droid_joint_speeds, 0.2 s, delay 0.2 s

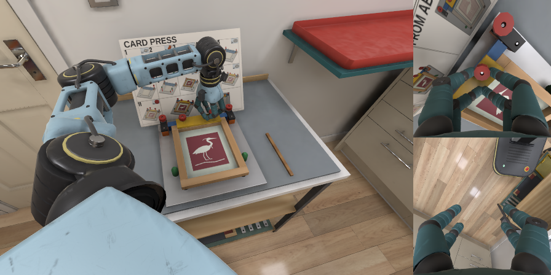R joints 142 91 -132 133 97 -98 -54, 336 -324 153, 0 0 -100, -13 99 0, 70, tips 19 -43 131, 19 43 131, -19 43 131, -19 -43 131. L joints 54 75 -52 101 -99 94 -59, 449 404 80, 0 0 -100, 14 -99 0, 18, tips 19 17 130, 19 -17 130, -19 -5 126, -19 5 127. Torso joints 638. Base. Head 46 50. Camera 106 56 534, 44 47 -77, 72 -69 0

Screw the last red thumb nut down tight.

[0.00, 0.00, 0.00, 0.00, 0.00, 0.00, 0.00, 0.37, 0.000, 0.000, 0.000, 0.000, 0.000, 0.000, 0.000, 0.000, 0.000, 0.000, 0.000, 0.000, 0.09, -0.02, -0.07, -0.11, 0.01, 0.01, -1.29, 0.98, 0.000, 0.000, 0.000, 0.000, 0.000, 0.000, 0.000, 0.000, 0.000, 0.000, 0.000, 0.000, 0.001, 0.000, 0.000, 0.00, 0.00, 0.00]
